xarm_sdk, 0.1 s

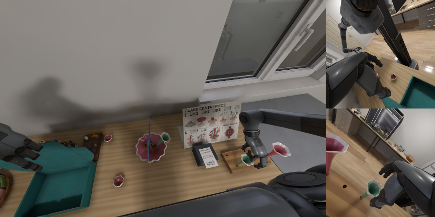R 253 -508 184, -12 -1 -99, -99 -7 12, 77, tips 17 0 123, 28 93 124, 6 93 125, -13 40 66. L 321 386 416, -1 0 -100, 46 89 0, 47, tips 17 -3 124, 27 -89 125, 6 -44 75, -13 -40 66. Base. Head -10 48. Camera 128 -14 797, 66 -12 -74, -18 -98 0
right.set_servo_cartesian([253.4, -508.3, 184.0, 173.0, 0.1, -85.9])
right.set_gripper_position(680)
right.move_thumb(16.8, 0.0, 123.2)
right.move_index(27.8, 93.2, 124.5)
right.move_middle(5.6, 93.3, 124.8)
right.move_ring(-13.1, 40.3, 66.5)
left.set_servo_cartesian([320.9, 385.9, 415.8, -179.9, -0.5, 152.9])
left.set_gripper_position(416)
left.move_thumb(16.6, -3.2, 123.6)
left.move_index(27.4, -89.3, 125.0)
left.move_middle(5.6, -44.1, 74.9)
left.move_ring(-13.1, -40.1, 66.3)
base.move(0.0, 0.0, 0.0)
head.move(-10.1, 48.0)

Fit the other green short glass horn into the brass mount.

right.set_servo_cartesian([252.3, -506.7, 180.5, 173.1, 0.1, -86.2])
right.set_gripper_position(681)
right.move_thumb(16.7, 0.2, 123.2)
right.move_index(27.8, 92.9, 124.3)
right.move_middle(5.6, 93.5, 124.8)
right.move_ring(-13.2, 40.3, 66.6)
left.set_servo_cartesian([320.5, 386.0, 415.9, -179.9, -0.5, 152.9])
left.set_gripper_position(415)
left.move_thumb(16.9, -2.8, 123.6)
left.move_index(27.3, -89.8, 125.0)
left.move_middle(5.6, -44.1, 75.0)
left.move_ring(-13.4, -40.1, 65.6)
